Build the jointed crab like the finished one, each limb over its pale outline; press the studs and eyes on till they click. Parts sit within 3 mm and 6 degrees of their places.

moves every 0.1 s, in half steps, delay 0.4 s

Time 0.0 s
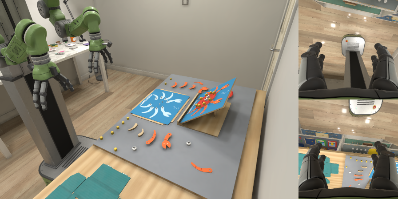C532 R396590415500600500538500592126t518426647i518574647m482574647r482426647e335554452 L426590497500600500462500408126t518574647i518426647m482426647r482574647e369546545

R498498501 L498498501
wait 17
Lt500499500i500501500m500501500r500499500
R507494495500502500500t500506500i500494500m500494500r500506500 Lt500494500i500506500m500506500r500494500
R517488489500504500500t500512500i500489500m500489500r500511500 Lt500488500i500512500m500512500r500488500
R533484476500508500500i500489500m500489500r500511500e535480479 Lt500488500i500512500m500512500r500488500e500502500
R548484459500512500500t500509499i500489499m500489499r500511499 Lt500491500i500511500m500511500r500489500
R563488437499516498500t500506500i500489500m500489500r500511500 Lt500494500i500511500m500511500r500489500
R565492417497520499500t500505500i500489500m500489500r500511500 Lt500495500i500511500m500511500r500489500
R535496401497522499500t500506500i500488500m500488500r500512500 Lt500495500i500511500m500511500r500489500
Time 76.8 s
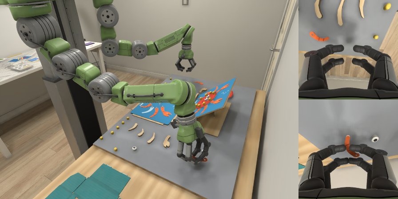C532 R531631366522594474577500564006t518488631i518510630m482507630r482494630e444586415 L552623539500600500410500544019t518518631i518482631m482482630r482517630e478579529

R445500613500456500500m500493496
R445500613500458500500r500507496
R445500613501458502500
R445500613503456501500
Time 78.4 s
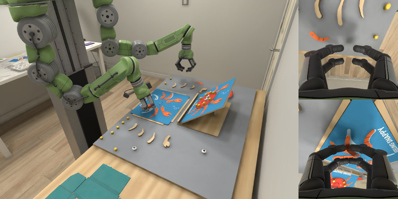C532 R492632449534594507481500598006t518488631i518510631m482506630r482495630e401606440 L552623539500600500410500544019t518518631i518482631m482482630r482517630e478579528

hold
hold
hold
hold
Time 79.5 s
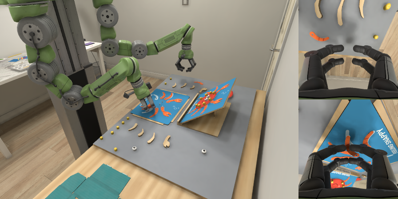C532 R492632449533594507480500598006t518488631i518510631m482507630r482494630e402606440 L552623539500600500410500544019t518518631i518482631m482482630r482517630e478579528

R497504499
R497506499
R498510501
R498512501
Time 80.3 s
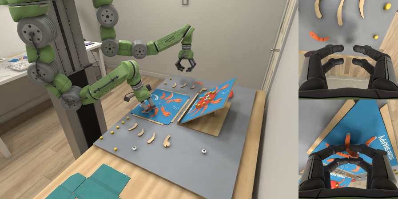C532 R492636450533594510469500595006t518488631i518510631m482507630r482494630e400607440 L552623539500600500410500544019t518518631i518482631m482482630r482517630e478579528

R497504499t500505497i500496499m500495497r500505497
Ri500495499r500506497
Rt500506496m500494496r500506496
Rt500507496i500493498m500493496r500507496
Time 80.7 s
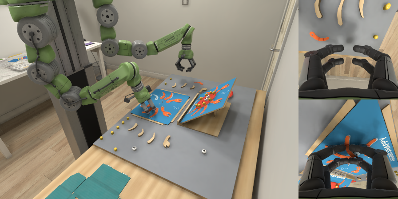C532 R492637449533594510469500595006t518488631i518509629m482506630r482494630e400607440 L552623539500600500410500544019t518518631i518482631m482482630r482517630e478579528

R496498500t500507495
R496490500r500507496
R496484502
R498482501500498500500t500506496i500496498m500495497r500505497
R497484499t500504498i500497499m500497499r500503499
R497488499t500503498
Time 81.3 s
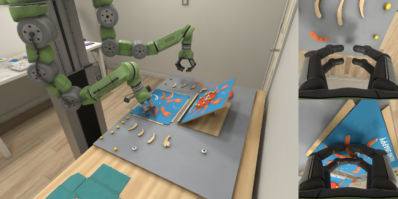C532 R492636449533594510469500595006t518488631i518510630m482506630r482495630e400607440 L552624539500600500410500544019t518518631i518482631m482482630r482517630e478579528

Ri500496498
Rr500503498
hold
hold
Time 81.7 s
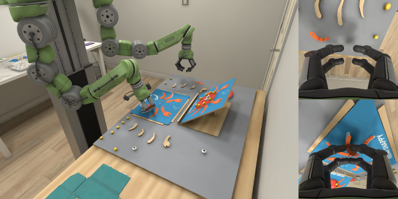C532 R492633450533594511469500595006t518489630i518511632m482507630r482494630e401607440 L552623539500600500410500544019t518518631i518482631m482482630r482517630e478579528

hold
R498500501500492500500
R498502501500484500500
R498502501500488500500
R498502501t500501499i500495496
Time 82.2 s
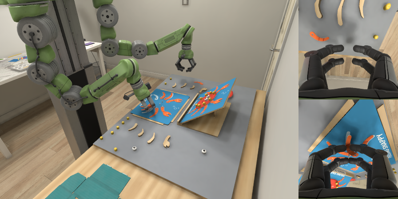C532 R492633450533594511469500595006t518489630i518511632m482507630r482494630e401607440 L552623539500600500410500544019t518518631i518482631m482482630r482517630e478579528

R497506499
R497512499
R497514499
R498512501
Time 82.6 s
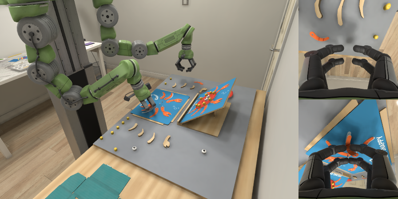C532 R492634450532594513461500592006t518489630i518511631m482507630r482494630e401606439 L552623539500600500410500544019t518518631i518482631m482482630r482517630e478579528

R497508499t500503499i500497499
R497506499
Rt500505498i500497500m500496498r500504498
Rt500505497i500496500m500495497r500505497
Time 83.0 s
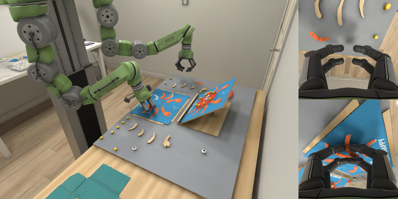C532 R492637450532594513461500592006t518487631i518510629m482507630r482494630e401607439 L552623539500600500410500544019t518518631i518482631m482482630r482517630e478579528

Rt500506497m500494497
Rt500506496i500495499m500494496r500506496
Rt500507495i500493498m500493495r500507495
R496496500m500493496
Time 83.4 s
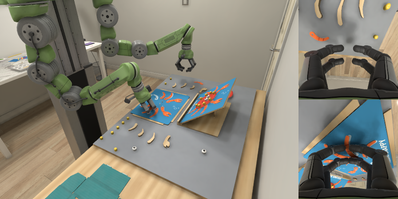C532 R492637450532594513462500592006t518487631i518509629m482507630r482494630e400607439 L552623539500600500410500544019t518518631i518482631m482482630r482517630e478579528

R497490499i500494498
R497484499i500495498m500494497r500506497
R497482499t500504497i500497499m500497498r500504498
R497484499m500497499r500503499
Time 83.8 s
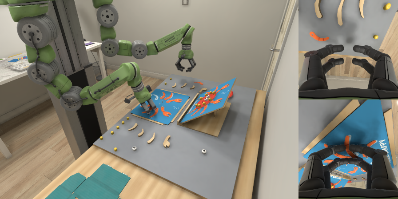C532 R492637450531594513462500592006t518488631i518510630m482506630r482494630e401607439 L552623539500600500410500544019t518518631i518482631m482482630r482517630e478579529

R497488499t500502499
Ri500495497
hold
hold
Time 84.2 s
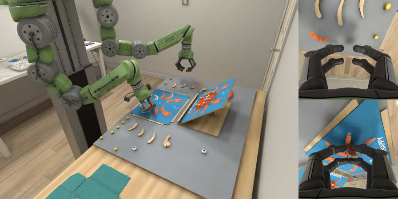C532 R492634450532594513461500592006t518489630i518511631m482506630r482494630e401606439 L552623539500600500410500544019t518518631i518482631m482482630r482517630e478579528

hold
hold
R498502501
R498504501
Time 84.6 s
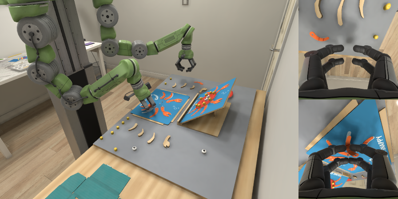C532 R492633450532594513462500592006t518489630i518511631m482507630r482494630e402606439 L552623539500600500410500544019t518518631i518482631m482482630r482517630e478579528

R497508499
R497512499
R497514499
R498512501
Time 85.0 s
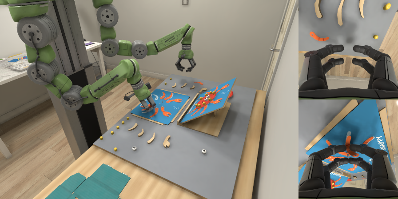C532 R492634450532594513461500592006t518489630i518511631m482507630r482494630e402606439 L552623539500600500410500544019t518518631i518482631m482482630r482517630e478579528

R497508499
R497506499
hold
hold
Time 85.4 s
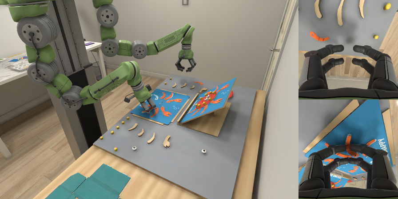C532 R492637450532594513461500592006t518489630i518511631m482507630r482494630e401607439 L552623539500600500410500544019t518518631i518482631m482482630r482517630e478579528

hold
Rt500501500i500498499m500498499r500502499
Rt500501500i500499500m500499500r500501500
Rt500499500i500501500m500501500r500499500
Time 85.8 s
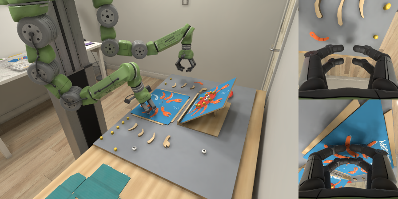C532 R492637450532594513461500592006t518489630i518511631m482507630r482494630e400607439 L552623539500600500410500544019t518518631i518482631m482482630r482517630e478579528

Rt500498500i500502500m500502500r500498500
Rt500497500i500503500m500503500r500497500
Rt500496500i500504500m500503500r500497500
Rt500494500i500507500m500509500r500490500
hold
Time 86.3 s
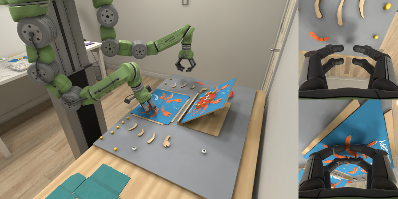C532 R492637450532594513462500592006t518488631i518511631m482508631r482493631e400607439 L552623539500600500410500544019t518518631i518482631m482482630r482517630e478579528

hold
hold
hold
hold
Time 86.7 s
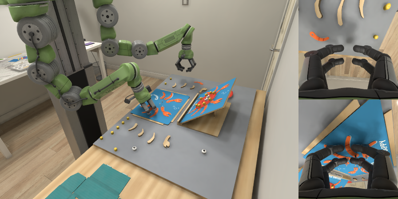C532 R492637450532594513462500592020t518482630i518517630m482516631r482484631e400607439 L552623539500600500410500544019t518518631i518482631m482482630r482517630e478579528

R497496499t500502500
R497490499
R498482494500502500500i500499500
R499476483500504500500
R501476465501510502500
R502482441500516504500
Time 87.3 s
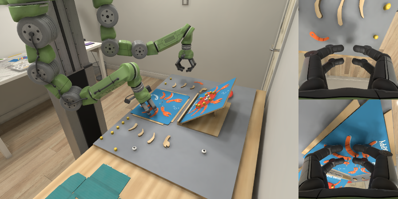C532 R492637450532594513462500592020t518482630i518518631m482517631r482482631e400607439 L552623539500600500410500544019t518518631i518482631m482482630r482517630e478579528

R504492414497522508500
R500498390497528510500
R492500376497532510500
R485500370497534510500
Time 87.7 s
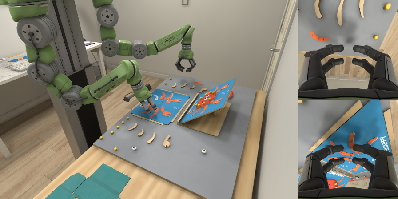C532 R492633444531594512467500594019t518483630i518517630m482517631r482482631e403606438 L552623539500600500410500544019t518518631i518482631m482482630r482517630e478579528

R473502371498536512500
R463500373498536512500
R452500377498534512500
R441502384498534512500
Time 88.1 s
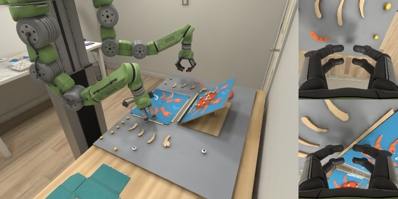C532 R491632417526597504490499600019t518483630i518517630m482517631r482482631e408604434 L552623539500600500410500544019t518518631i518482631m482482630r482517630e478579528

R431502390500536511500
R421502396501536513500
R410500403501534513500
R403502410503534512500
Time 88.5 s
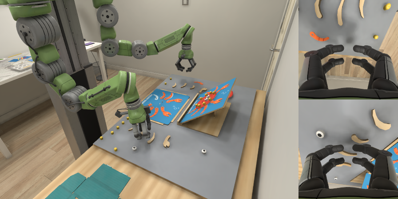C532 R482633390518598498516499599019t518483630i518517630m482517631r482482631e409602427 L552623539500600500410500544019t518518631i518482631m482482630r482517630e478579529

R396504420505534511500
R390508426505534511500
R395514439504532509500e476488488 Le502502499
R410516455503526507500e480490493 Le502504499
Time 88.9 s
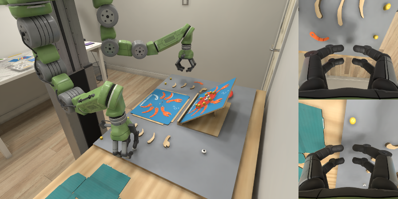C532 R463633369509600497541499591019t518483630i518517630m482517631r482482631e407599421 L552623539500600500410500544019t518518631i518482631m482482630r482517630e478579529

R434516471501518508500
R458518483500512506500
R478514489
R490510497500504500500
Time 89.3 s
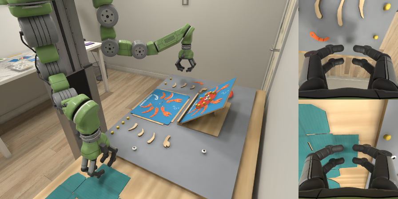C532 R444635357503600500559498581019t518483630i518517630m482517631r482482631e402597418 L552623539500600500410500544019t518518631i518482631m482482630r482517630e478580529

R496506502500502500500
hold
hold
R498498501
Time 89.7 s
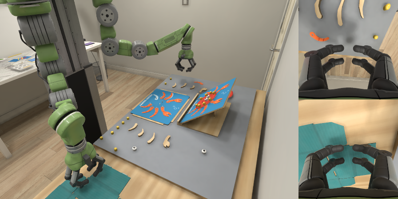C532 R436639353500600500565500576019t518483630i518517630m482517631r482482631e400598418 L552623539500600500410500544019t518518631i518482631m482482630r482517630e478580529

hold
R498494501 L498494501
R498482501e501482497 L498480501e500480500
R498466501e501464497 L498464501e499462498
R498452501e500450500 L498452501e499450498
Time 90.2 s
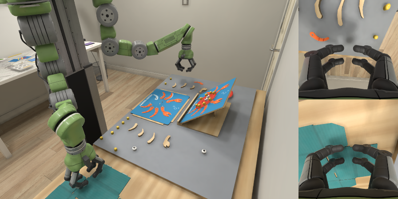C532 R436639353500600500565500576019t518483630i518517630m482517631r482482631e400598418 L552623539500600500410500544019t518518631i518482631m482482630r482517630e478580529

R498448501e502448499 L498450501e499450498
R498450501e502450499 L498450501e499452498
R498460501e502460499 L498460501e499460498
R498478501e502476499 L498476501e499478498
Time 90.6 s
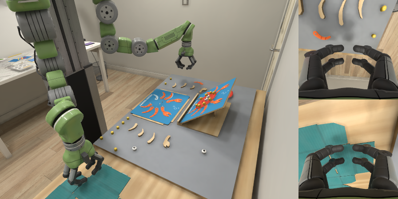C532 R436631353500600500565500576019t518483630i518517630m482517631r482482631e400591418 L552615539500600500410500544019t518518631i518482631m482482630r482517630e478573529

Le499494498
hold
hold
hold
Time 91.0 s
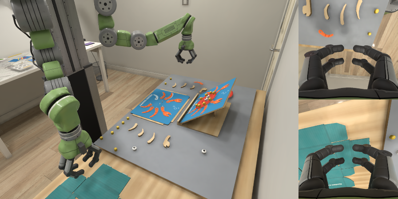C532 R436624353500600500565500576019t518483630i518517630m482517631r482482631e400583418 L552609539500600500410500544019t518518631i518482631m482482630r482517630e478565529

hold
B499505497
B498513493
B496523487
L501502508500500500500 B495531483
B494540478
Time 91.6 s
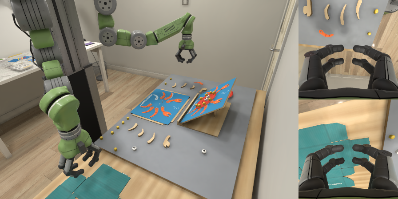C532 R436624353500600500565500576019t518483630i518517630m482517631r482482631e400583419 L552608539500600500410500544019t518518631i518482631m482482630r482517630e479565529

B493547474
B492553471
B492557469
B491560466
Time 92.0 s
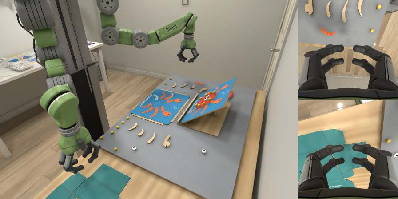C532 R434625361500600501569499573019t518483630i518517630m482517631r482482631e402583431 L558608542500600501412500548019t518518631i518482631m482482630r482517630e485565537

B491562465
B491563465
B491562466
B491559467
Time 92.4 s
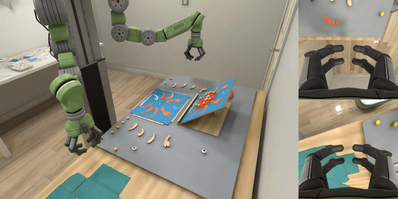C532 R432624380500600500575499566019t518483630i518517630m482517631r482482631e406583453 L572608549500600500417500555019t518518631i518482631m482482630r482517630e499565550

B492556468
B493551471
B493545475
B494537480
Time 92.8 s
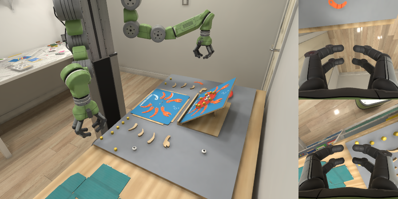C532 R432624405500600500582500557019t518483630i518517630m482517631r482482631e413583476 L590608556500600500424500565019t518518631i518482631m482482630r482517630e516565564

B496528484
L495496498 B497520489
B498511494
hold
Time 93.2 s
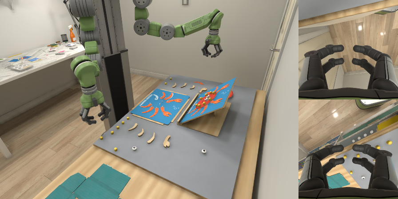C532 R433624420500600500586500551019t518483630i518517630m482517631r482482631e420583493 L602609559500600500428500570019t518518631i518482631m482482630r482517630e529565573

hold
hold
hold
hold
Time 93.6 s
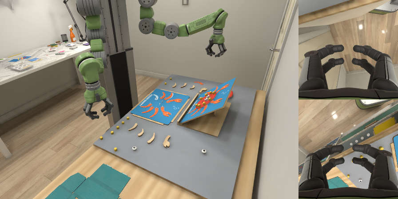C532 R434624426500600500587500549019t518483630i518517630m482517631r482482631e422583498 L607609560500600500430500572019t518518631i518482631m482482630r482517630e533565576

hold
L492504497498506501500
L482508488497514503500
L469514476496524506500
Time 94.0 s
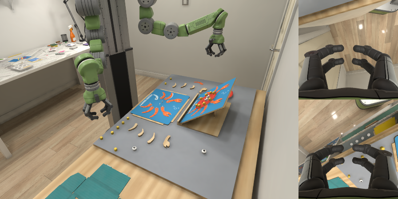C532 R433624425500600500587499549019t518483630i518517630m482517631r482482631e422583498 L606608560500600500430500572019t518518631i518482631m482482630r482517630e533565575

L455522464493536509500
L439530452492552512500
L427534443492564516500
L420538438493568520500
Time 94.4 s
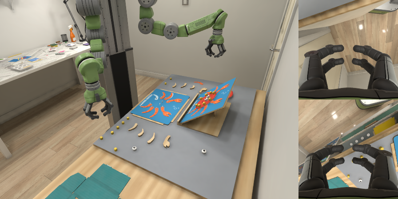C532 R434624425500600500587500549019t518483630i518517630m482517631r482482631e422583498 L604610558499600499436500577019t518518631i518482631m482482630r482517630e531565575

L420540436494568522500
L421542435498568522500
L425542438499566520500
L435538447501556517500
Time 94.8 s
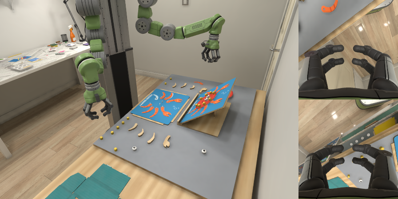C532 R433624425500600500587500549019t518483630i518517630m482517631r482482631e422583498 L590616547487599497471500596019t518518631i518482631m482482630r482517630e525566573

L447536461502544514500
L466532475502530510500
L479528485500518506500
L491518493e501504493
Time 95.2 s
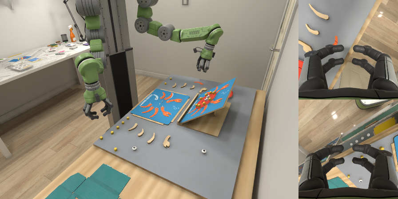C532 R433624425500600500587500549019t518483630i518517630m482517631r482482631e422583498 L572627532472596508525500597019t518518631i518482631m482482630r482517630e523566567

L496512500500502500500e499502498
L499506503
hold
hold
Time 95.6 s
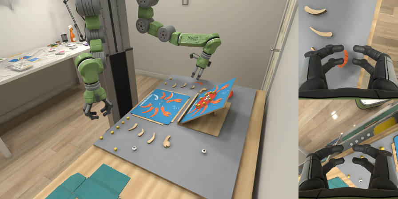C532 R433624425500600500587499549019t518483630i518517630m482517631r482482631e422583498 L567633528468594514540500592019t518518631i518482631m482482630r482517630e524567564

hold
hold
hold
L502500504
hold
